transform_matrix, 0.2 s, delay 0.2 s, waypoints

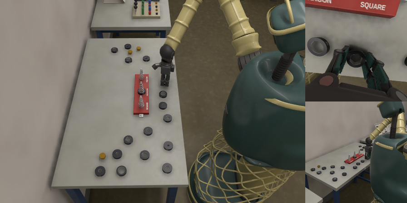R 512 -340 26, 1 1 -100, -7 -100 -1, 48. Base. Camera 509 769 1153, 5 -64 -77, -100 -8 1
matrix: 0.997 -0.074 0.005 0.512 -0.074 -0.997 0.005 -0.340 0.005 -0.006 -1.000 0.026; gripper: 0.048
base: 0.000 0.000 0.000

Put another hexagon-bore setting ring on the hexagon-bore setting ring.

matrix: 0.997 -0.075 0.007 0.557 -0.075 -0.997 0.004 -0.305 0.006 -0.004 -1.000 0.091; gripper: 0.038
base: 0.001 0.000 -0.001
